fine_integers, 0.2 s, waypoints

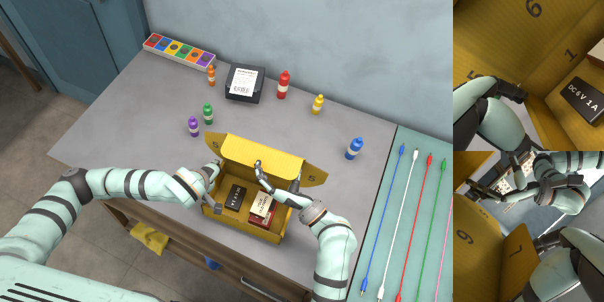R 551 -76 221, 84 53 11, -54 82 18, 81, tips 12 -11 102, 18 90 104, 4 89 105. L 491 75 85, 2 1 -100, -100 -7 -2, 81, tips 13 11 103, 18 -89 104, 3 -91 105. Base. Camera 169 -136 903, 46 24 -86, 44 -90 -1
55055,-7590,22056,-2750,14601,6066,8060,1202,-1070,10233,1803,8963,10405,373,8916,10482,49108,7475,8470,-22820,21309,-187,8060,1296,1094,10266,1791,-8932,10416,340,-9065,10528,0,0,0

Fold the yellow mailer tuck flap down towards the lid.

55498,-7519,21048,-3443,12394,5461,7235,718,-753,10239,2025,8514,10570,378,8911,10510,49112,7513,7807,-22892,21385,-58,8060,1306,889,10312,1783,-8879,10399,356,-8726,10637,0,20,2
